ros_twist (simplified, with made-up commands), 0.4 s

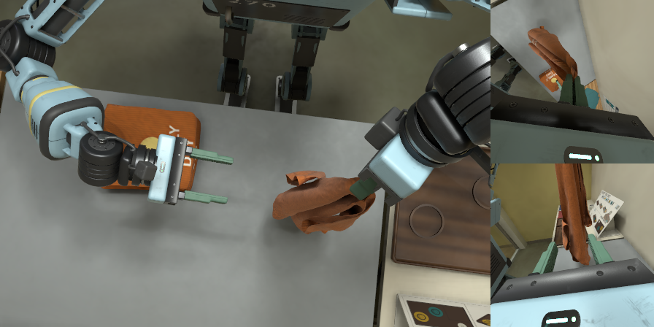R 447 -60 1167, 3 98 -21, 100 -1 8, 59. L 452 124 1421, 36 -26 -90, 71 -55 44, 2. Base. Camera 509 -16 2002, -11 -1 -99, -12 99 0

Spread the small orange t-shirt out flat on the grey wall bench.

right_twist: {linear: {x: 0.000, y: 0.000, z: 0.000}, angular: {x: 0.00, y: 0.00, z: 0.00}}
right_gripper: {position: 0.059}
left_twist: {linear: {x: 0.000, y: -0.003, z: -0.003}, angular: {x: -0.21, y: 0.15, z: 0.51}}
left_gripper: {position: 0.000}
cmd_vel: {linear: {x: 0.000, y: 0.000}, angular: {z: 0.000}}
